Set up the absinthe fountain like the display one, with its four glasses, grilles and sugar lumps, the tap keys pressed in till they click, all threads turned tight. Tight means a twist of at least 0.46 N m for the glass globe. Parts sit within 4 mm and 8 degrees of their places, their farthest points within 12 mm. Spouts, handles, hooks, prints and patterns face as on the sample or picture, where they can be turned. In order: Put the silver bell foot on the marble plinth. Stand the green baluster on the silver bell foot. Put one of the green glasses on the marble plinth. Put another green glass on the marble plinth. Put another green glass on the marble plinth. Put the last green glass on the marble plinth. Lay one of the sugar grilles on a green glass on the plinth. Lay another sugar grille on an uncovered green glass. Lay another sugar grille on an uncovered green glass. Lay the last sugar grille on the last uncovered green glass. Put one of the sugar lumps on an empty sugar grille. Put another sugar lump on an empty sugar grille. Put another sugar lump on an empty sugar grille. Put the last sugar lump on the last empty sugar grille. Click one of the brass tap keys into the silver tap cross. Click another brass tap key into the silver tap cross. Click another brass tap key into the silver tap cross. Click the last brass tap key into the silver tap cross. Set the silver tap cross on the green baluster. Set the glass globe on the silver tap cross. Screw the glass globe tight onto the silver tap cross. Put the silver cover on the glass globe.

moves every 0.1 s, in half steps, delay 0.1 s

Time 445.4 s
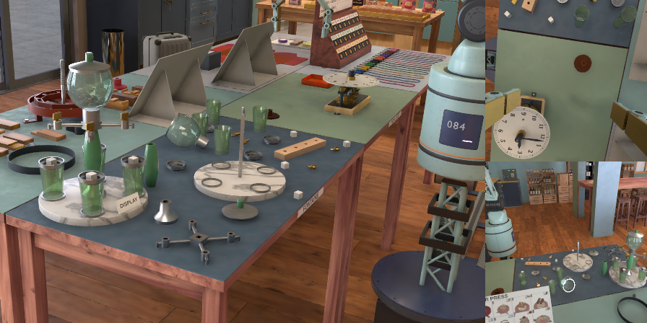C521 R560607871500600500410500544176e625434828

hold
R500492500
R500482500
R500476500
R500480500
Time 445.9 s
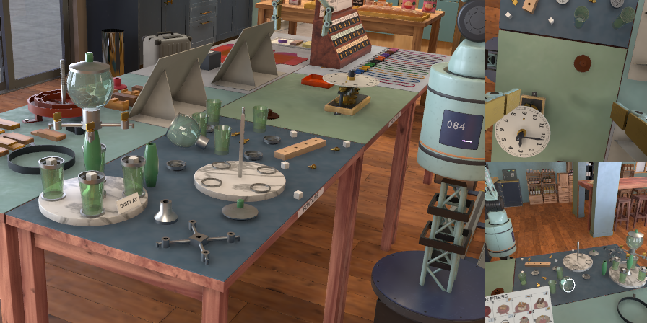C521 R560604870500600500410500544176e627432827

R500488500
R500492500
hold
hold
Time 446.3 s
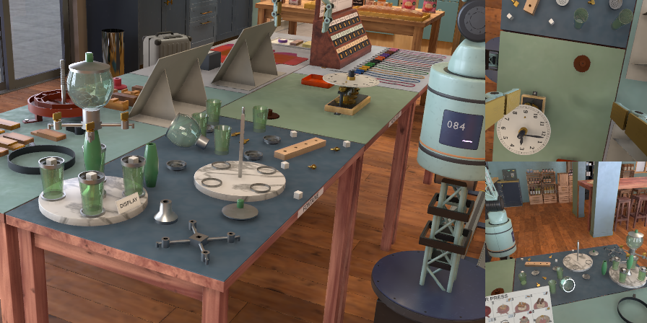C521 R560602871500600500410500544176e628432827

hold
B500500502
B501500511
B504500526
B506500544
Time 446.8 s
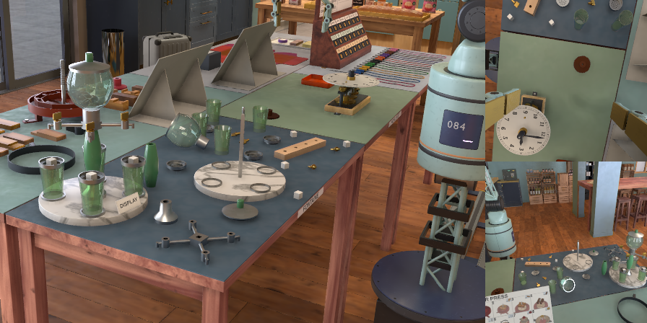C521 R559602869500600500410500543176e627432826

B508500558
B508499566
B508499567
B508499564
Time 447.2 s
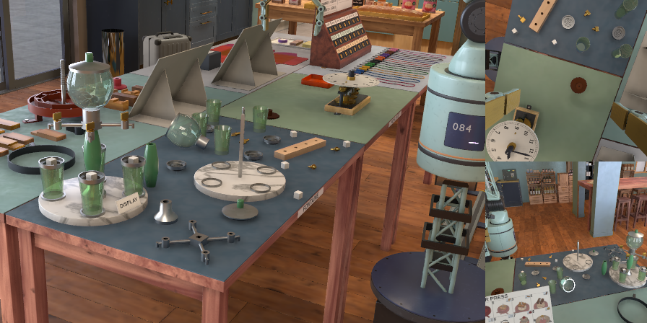C521 R545602839500600500404500526176e619432806

B507498555
B505498542
B503500524
hold
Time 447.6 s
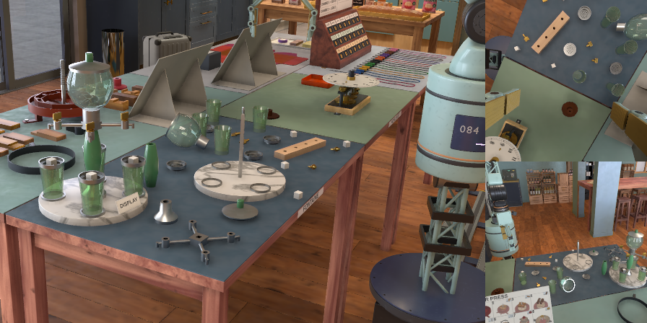C521 R538602815500600501401500513176e616432795

hold
hold
hold
hold
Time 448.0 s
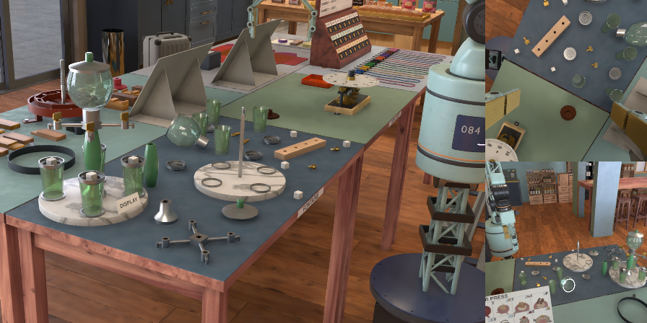C521 R538602813500600500401500511176e616432794

hold
R500502500
R500508500e500508500
R500520500e501520498
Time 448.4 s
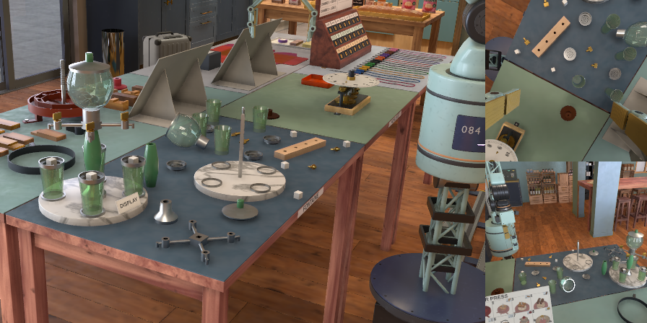C521 R538602813500600500401500511176e616432794

R500532500e501532498
R500540500e500540500
R500548500e497544501
R500554500e493548500
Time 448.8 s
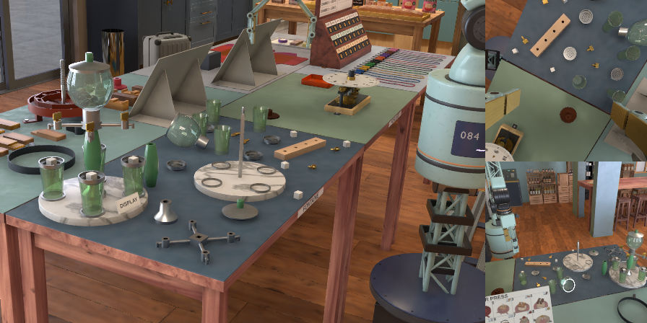C521 R537609813500600500401500511176e616438794

R500550500e497546501
R501546498e500544500
R501540498e503540499
R500540500e501540498
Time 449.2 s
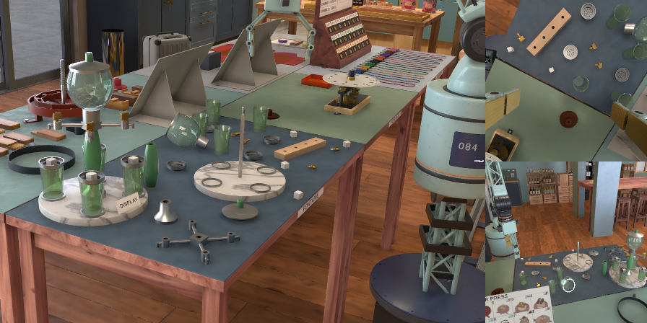C521 R538619813500600500401500511176e615448794

R499538502e503540499
R500540500e500542500
R500540500e500542500
R500542500e500542500
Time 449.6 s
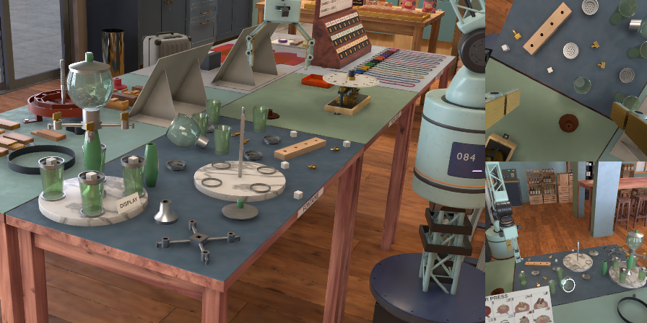C521 R538628813500600500401500511176e615456794

R500542500e500542500
R500540500e501542498
R500542500e500542500
R500542500e500542500
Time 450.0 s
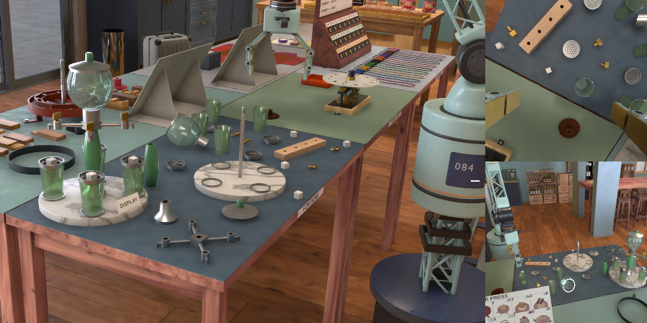C521 R538637813500600500401500511176e615465794

R500542500e500542500
R500540500e503540499
R500540500e501542498
R500542500e501542498
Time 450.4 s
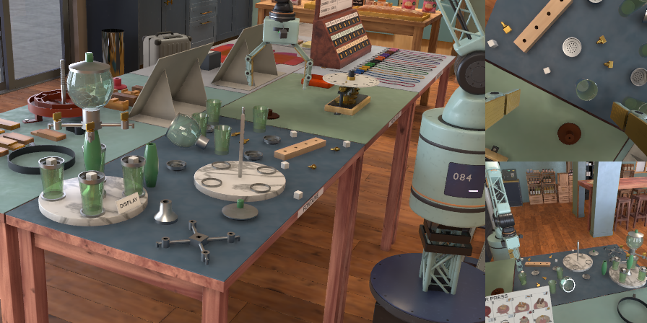C521 R538646813500600500401500511176e615474794

R500536500e505540499
R500524500e508532498
R500512500e505518499
hold
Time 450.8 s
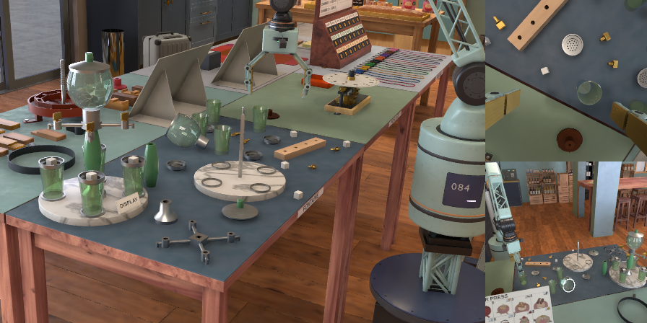C521 R538653813500600500401500511176e617483794

hold
hold
hold
hold
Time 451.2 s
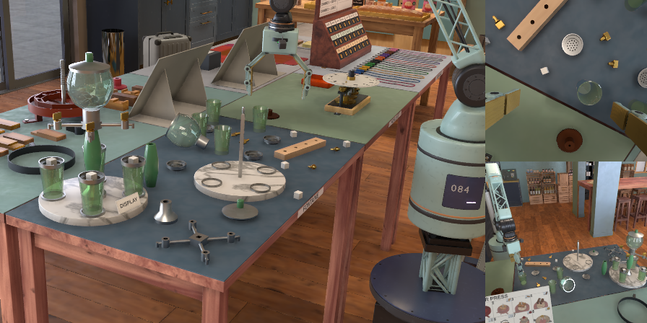C521 R538653813500600500401500511176e616483794

E491496
E467484
E436469
E412458
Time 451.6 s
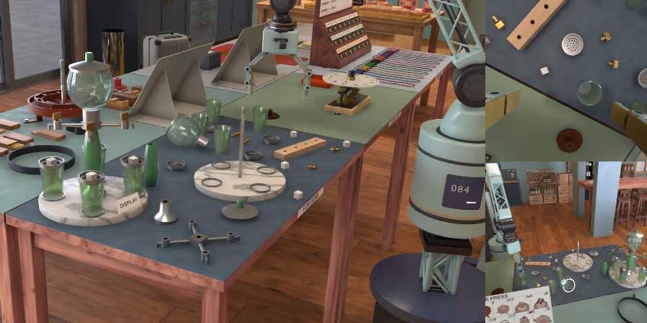C521 R538653813500600500401500511176e616483794

E408456
E428465
hold
hold
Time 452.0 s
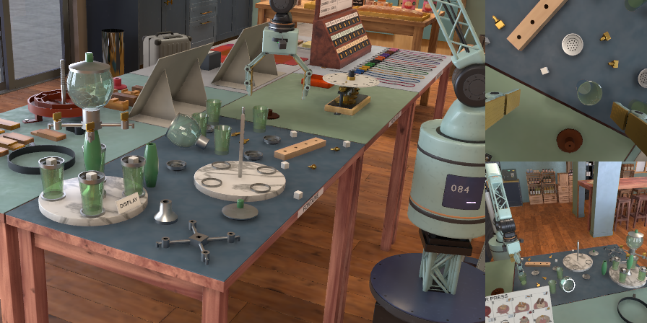C521 R538653813500600500401500511176e616483794

hold
hold
hold
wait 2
R491496481
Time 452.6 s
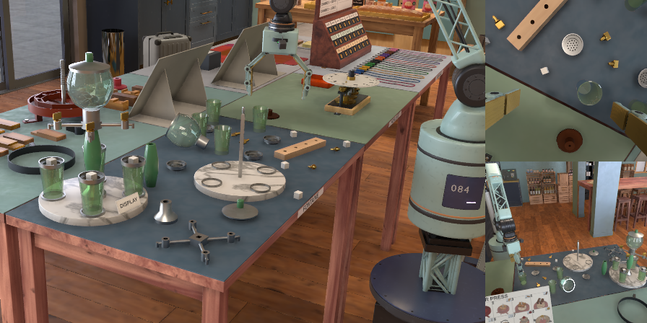C521 R538653813500600500401500511176e616483794

R481490460
R467488433
R456490416500500500497
R449494406
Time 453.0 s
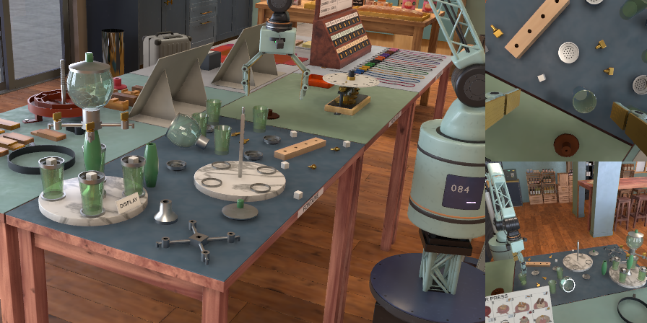C521 R534652805500600500401500512176e615483790

R449496404498500500488
R449498402
R449498402496498502490
R451498402494498504500
